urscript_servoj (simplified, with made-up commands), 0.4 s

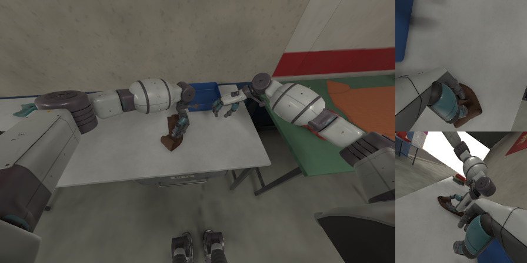R joints 60 51 -50 92 108 -63 -64, 667 -198 921, 2 25 -97, 10 96 25, 37, tips 22 29 153, 30 86 155, 6 87 154. L joints 89 21 -97 79 83 -96 18, 601 76 847, -64 58 -50, -37 34 86, 19, tips 21 -38 153, 30 -77 154, 6 -79 154. Torso joints 521. Base. Head -6 54. Camera 157 -7 1485, 58 -6 -81, -10 -100 0
right: servoj([1.0455, 0.8924, -0.8738, 1.6127, 1.8821, -1.0991, -1.1147])
right: rq_move(176)
right: set_thumb([0.022, 0.029, 0.153])
right: set_index([0.030, 0.086, 0.155])
right: set_middle([0.006, 0.087, 0.154])
left: servoj([1.5580, 0.3725, -1.6947, 1.3759, 1.4504, -1.6680, 0.3129])
left: rq_move(214)
left: set_thumb([0.021, -0.038, 0.153])
left: set_index([0.030, -0.077, 0.154])
left: set_middle([0.006, -0.079, 0.154])
set_torso([0.521])
set_base([0.000, 0.000, 0.0000])
set_head([-0.0996, 0.9508])

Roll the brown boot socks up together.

right: set_index([0.030, 0.087, 0.155])
left: servoj([1.5589, 0.3703, -1.6932, 1.3742, 1.4492, -1.6670, 0.3183])
left: rq_move(211)
left: set_thumb([0.021, -0.037, 0.153])
left: set_index([0.030, -0.078, 0.154])
left: set_middle([0.006, -0.079, 0.155])
set_head([-0.0973, 0.9491])
